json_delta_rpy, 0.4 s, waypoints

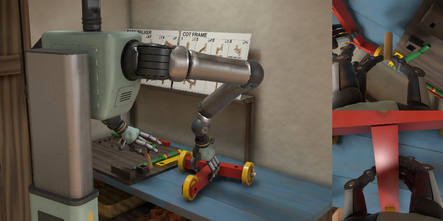R 508 -205 60, 28 3 -96, 6 -100 -2, 42, tips 0 -31 144, 23 29 146, 0 29 146, -23 29 147. L 432 53 132, 52 -43 -74, 8 89 -45, 15, tips 0 17 144, 23 -78 145, 0 -15 146, -23 -78 145. Base. Camera -1015 -947 731, 83 51 -23, 53 -85 0

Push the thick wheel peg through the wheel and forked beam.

{"right": {"position": {"x": -0.4, "y": 0.2, "z": 0.9}, "rotation": {"roll": 0.0, "pitch": 0.0, "yaw": 0.1}, "grip": 0.22, "thumb": {"thumb_x": 0.0, "thumb_y": 23.2, "thumb_z": -7.7}, "index": {"index_x": 0.0, "index_y": -13.6, "index_z": -3.0}, "middle": {"middle_x": 0.0, "middle_y": -13.1, "middle_z": -2.9}, "ring": {"ring_x": 0.0, "ring_y": -13.5, "ring_z": -3.1}}, "left": {"position": {"x": -20.0, "y": -26.9, "z": -16.9}, "rotation": {"roll": -11.8, "pitch": 9.0, "yaw": 8.7}, "grip": 0.00, "thumb": {"thumb_x": 0.0, "thumb_y": -21.5, "thumb_z": -10.2}, "index": {"index_x": 0.0, "index_y": -0.1, "index_z": -0.1}, "middle": {"middle_x": 0.0, "middle_y": 32.4, "middle_z": -18.2}, "ring": {"ring_x": 0.0, "ring_y": -0.1, "ring_z": -0.1}}, "base": {"forward": -0.1, "left": -0.2, "turn_left": 0.0}}
